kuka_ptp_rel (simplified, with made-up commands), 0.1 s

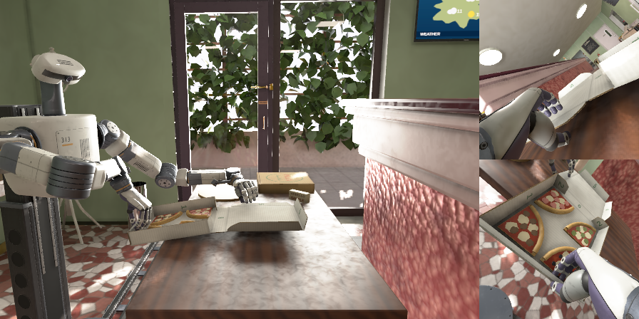R joints 83 17 -103 130 50 -87 98, 342 23 844, -18 -7 -98, 93 31 -19, 6, tips 16 35 124, 23 56 125, 4 55 125, -13 53 122, -28 52 109. L joints 34 37 -10 58 116 -67 -89, 661 328 856, 45 -54 -71, -36 62 -70, 44, tips 15 -17 124, 21 -76 125, 4 -76 125, -12 -77 121, -27 -79 109. Torso joints 643. Base. Camera 1012 -927 1282, -28 94 -18, 96 29 -1

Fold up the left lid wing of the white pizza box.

R: GRIP(0.0)
L: PTP_REL {A1 0.10, A2 -0.37, A3 -0.23, A4 0.30, A5 -0.30, A6 0.24, A7 0.24}
L: GRIP(44.5)
